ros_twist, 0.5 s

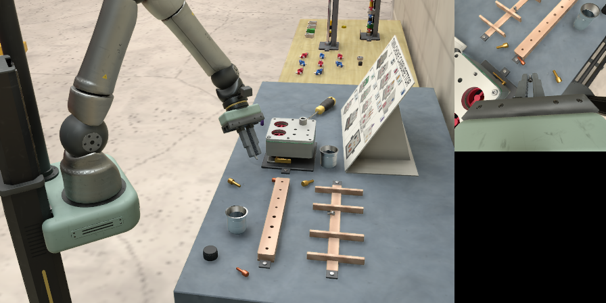R 454 -114 71, 5 -63 -78, -99 -11 2, 9. Base. Camera -150 -1234 746, 37 80 -47, 90 -44 -4

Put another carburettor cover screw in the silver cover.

twist: {linear: {x: 0.105, y: -0.036, z: 0.052}, angular: {x: 0.66, y: 0.11, z: 0.04}}
gripper: {position: 0.000}
cmd_vel: {linear: {x: 0.000, y: 0.000}, angular: {z: 0.000}}
